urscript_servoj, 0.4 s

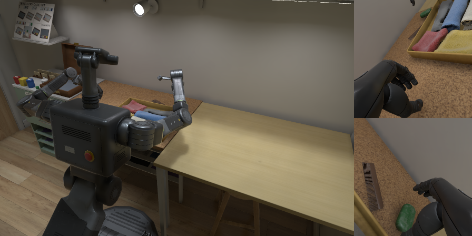R joints 81 8 -37 60 36 -76 8, 732 -72 867, 7 2 -100, 93 36 8, 96, tips 15 -12 123, 21 105 124, 4 106 125, -13 107 122, -28 104 102. L joints 49 72 -23 92 100 -72 -31, 516 407 850, 3 -10 -99, -75 65 -9, 30, tips 15 -25 125, 21 -69 126, 4 -69 126, -12 -70 122, -27 -72 110. Torso joints 162. Base. Camera -577 -663 1602, 77 34 -54, 40 -92 -1
servoj([1.4110, 0.1373, -0.6426, 1.0472, 0.6294, -1.3236, 0.1435]) # right
rq_move(0) # right
set_thumb([0.015, -0.012, 0.123]) # right
set_index([0.021, 0.105, 0.124]) # right
set_middle([0.004, 0.106, 0.125]) # right
set_ring([-0.013, 0.107, 0.122]) # right
set_little([-0.028, 0.104, 0.102]) # right
servoj([0.8635, 1.2533, -0.4049, 1.6023, 1.7465, -1.2503, -0.5448]) # left
rq_move(176) # left
set_thumb([0.015, -0.025, 0.125]) # left
set_index([0.021, -0.069, 0.126]) # left
set_middle([0.004, -0.069, 0.126]) # left
set_ring([-0.012, -0.070, 0.122]) # left
set_little([-0.027, -0.072, 0.110]) # left
set_torso([0.162])
set_base([0.000, 0.000, 0.0000])

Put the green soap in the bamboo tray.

servoj([1.4773, 0.0798, -0.6314, 0.7236, 0.6639, -1.1775, -0.0142]) # right
set_index([0.021, 0.105, 0.125]) # right
set_middle([0.004, 0.107, 0.125]) # right
set_little([-0.027, -0.073, 0.109]) # left
